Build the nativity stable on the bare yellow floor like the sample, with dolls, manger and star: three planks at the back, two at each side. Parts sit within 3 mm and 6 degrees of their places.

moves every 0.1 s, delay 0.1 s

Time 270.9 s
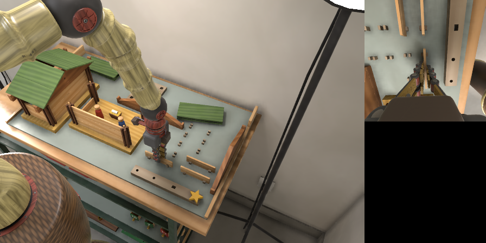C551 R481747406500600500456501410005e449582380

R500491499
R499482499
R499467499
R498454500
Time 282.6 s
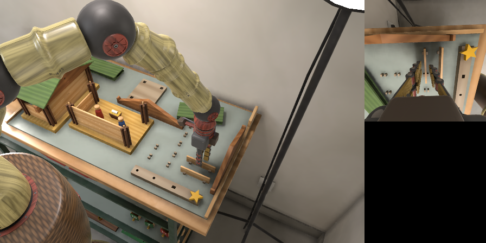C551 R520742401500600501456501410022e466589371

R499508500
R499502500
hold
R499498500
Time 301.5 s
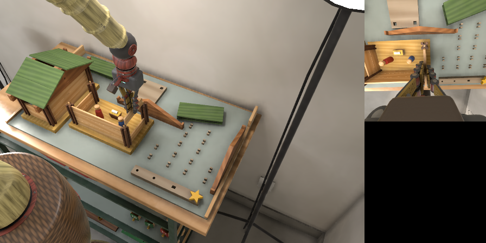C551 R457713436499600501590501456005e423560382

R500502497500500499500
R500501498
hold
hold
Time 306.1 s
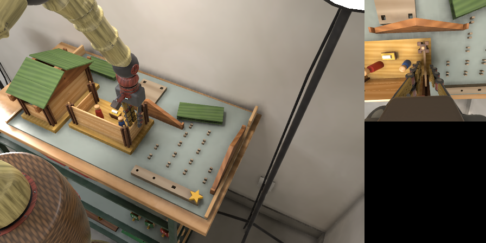C551 R458730436500600501590500456022e428571390

R502457507500486500500
R504465512500480500500
R506479516499474500500
R507488519500471500500
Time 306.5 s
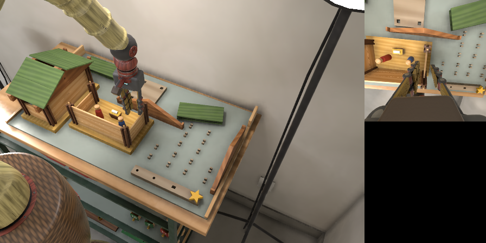C551 R458716438500600501595500469031e423562385

R506494519500469500500
R507494519500469500500
R506494517500469500500
R506494517501469500500
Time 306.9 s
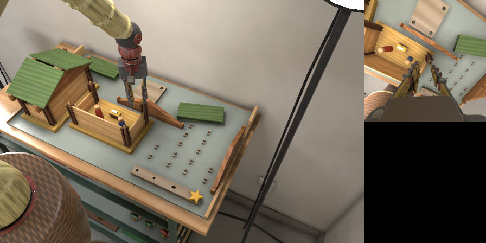C551 R461711447500600500599500515032e424563388

R506494518501469500500
R507494518500469500500
R507494518500469500500
R506495517501470500500
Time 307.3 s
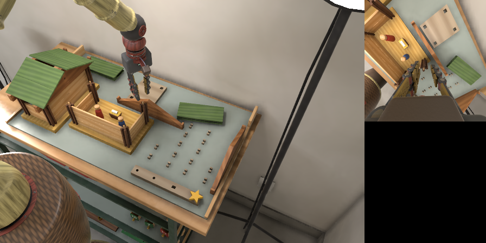C551 R464709455500600500582500557032e425566391

R505497515501474500500
R504502512501478500500
R503514509500484500500
R502526506500489500500
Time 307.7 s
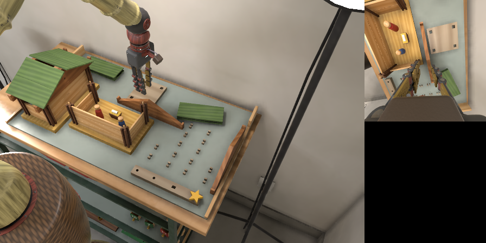C551 R466709462500600501555500583032e426569395

R501533503500493500500
R501532501501497500500
R500524498
R500514497
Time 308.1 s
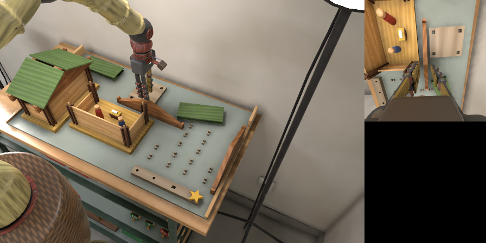C551 R467721465499600500545500589032e430577401

R500504498
hold
hold
hold
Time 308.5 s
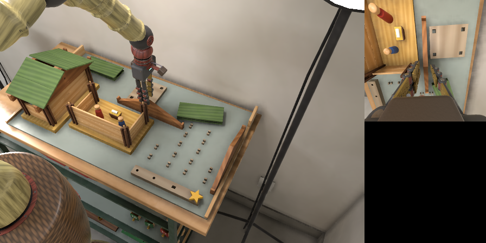C551 R467726464499600501545500589032e431579402

R500506500
R500514501
R500523500
R501525499
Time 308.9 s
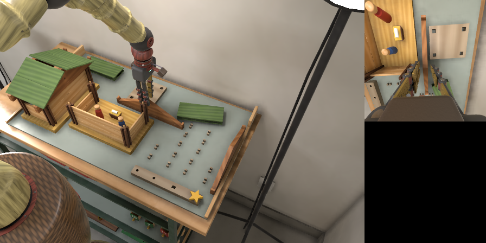C551 R467729465499600501545500589032e431582404

R500522498
R500514498501500499500
R499505498
R499500498
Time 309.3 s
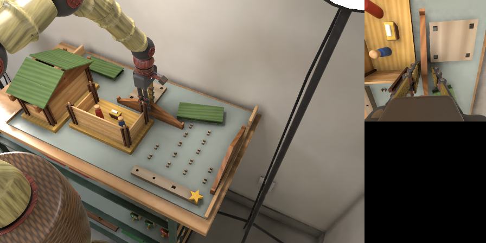C551 R467738465500600501545500589032e433588407

hold
hold
R501498499500500500468
hold
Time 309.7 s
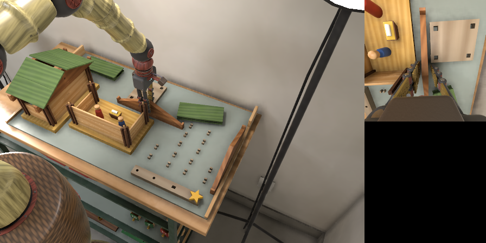C551 R467739465500600501545499589032e433588407

hold
hold
hold
hold
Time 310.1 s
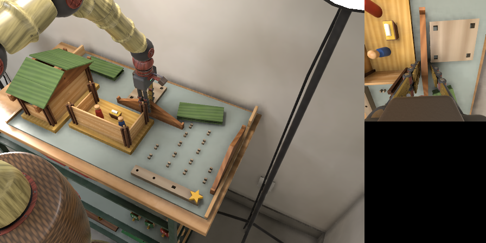C551 R467739465500600501545499589031e433588407

hold
hold
hold
hold
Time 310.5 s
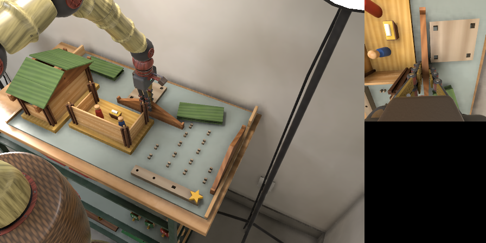C551 R467739465500600501545499589016e433588407

hold
R500492499
R500484499
R500468499
R500456498
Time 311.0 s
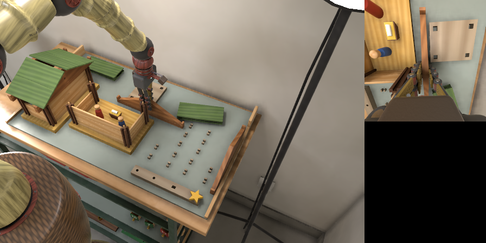C551 R467737465500600501545499589016e432586406

R500448498
R498446496
R493444493
R485444489
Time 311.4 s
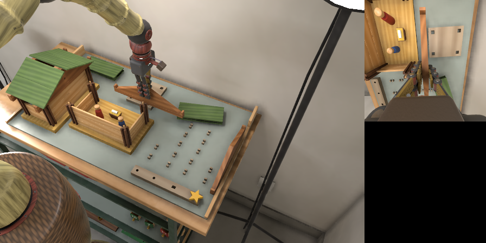C551 R467717465500600501545498589016e428574399

R474444481
R464445474
R456450469499499501500
R451459466
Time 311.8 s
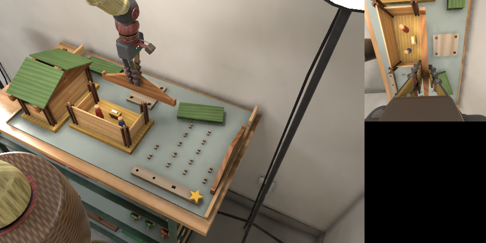C551 R457695458501600502545498589016e418558386

R450473466
R452484467
R457493470
R463497474499499501500
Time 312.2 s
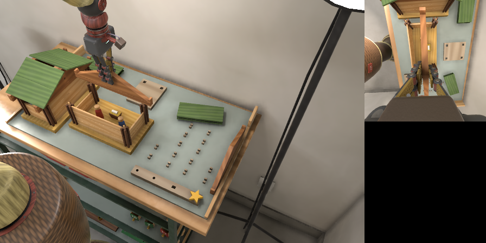C551 R437683445501600501545498589016e405546371

R471502479
R477509483
R485520488
R492529493
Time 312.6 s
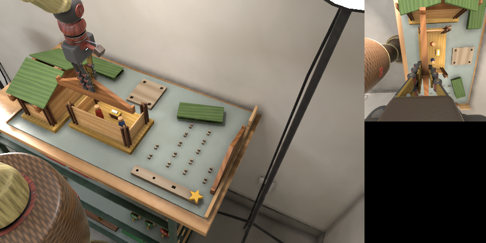C551 R424685436500600501544499590016e399544364

R497532497
R499529498
R499520498
R499511497
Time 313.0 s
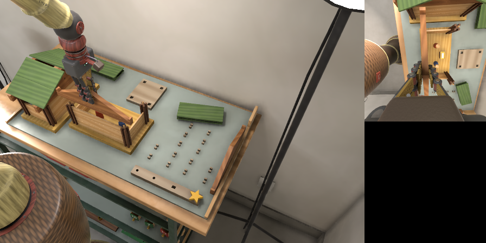C551 R422696435500600500544500590016e401548372

R499503497
hold
hold
hold
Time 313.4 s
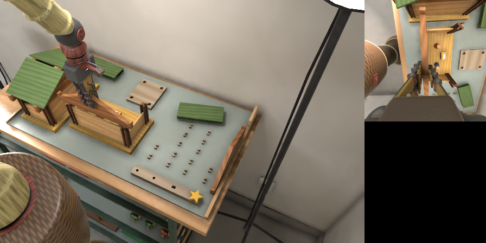C551 R422701435500600500544500590016e402550373

R501500499501500500500
R500501498503500500500
R500501498
R500500497
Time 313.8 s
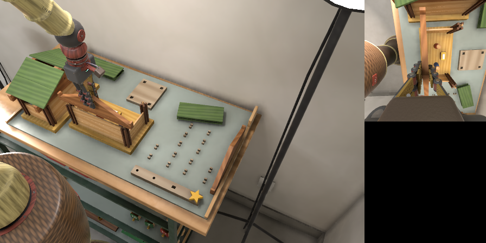C551 R422702435500600502544498590016e402550373

hold
hold
hold
hold
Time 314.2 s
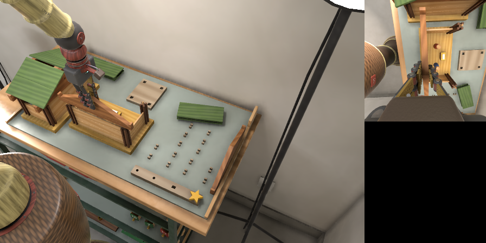C551 R422703435500600503544497590016e402550373

R500498499
R500498499500500499500
R500499499
R500500499
R500501499
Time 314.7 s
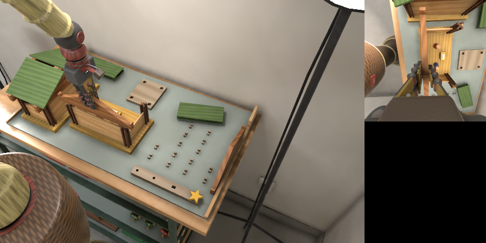C551 R422703435501600503544497590016e402550373

R500502499
R500503498
R500503498
R500502498
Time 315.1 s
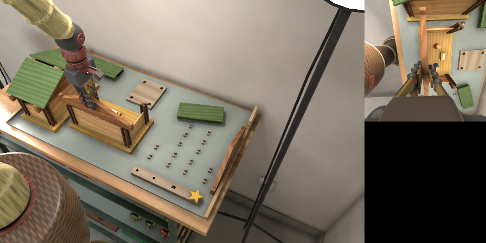C551 R422705435501600503544497590016e402551375

R500502498
R500502499
R500501499
R500498498
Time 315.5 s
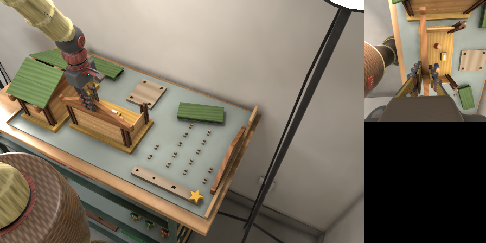C551 R422706435501600503544497590016e402552376

R500498498
hold
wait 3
R500498499500500500516
hold
